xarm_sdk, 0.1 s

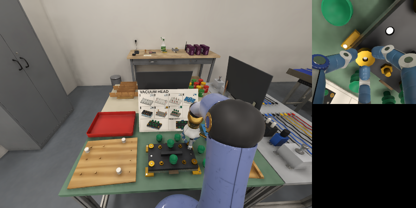R 453 -70 67, 0 -1 -100, -25 97 -1, 23, tips 0 -19 147, 20 10 147, -13 9 146. Base. Head -3 36. Camera 28 146 664, 81 -4 -58, -5 -100 0
arm.set_servo_cartesian([452.8, -69.8, 67.3, -179.5, 0.1, -165.5])
arm.set_gripper_position(135)
arm.move_thumb(0.0, -19.2, 146.6)
arm.move_index(20.4, 9.5, 146.9)
arm.move_middle(-13.4, 9.0, 146.0)
base.move(0.0, 0.0, 0.0)
head.move(-2.9, 35.7)

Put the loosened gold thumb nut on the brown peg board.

arm.set_servo_cartesian([451.9, -69.3, 69.6, -179.5, 0.1, -137.8])
arm.set_gripper_position(47)
arm.move_thumb(0.0, -5.0, 140.1)
arm.move_index(2.9, -2.3, 137.6)
arm.move_middle(3.0, 4.6, 137.1)
base.move(-0.1, -0.1, 0.0)
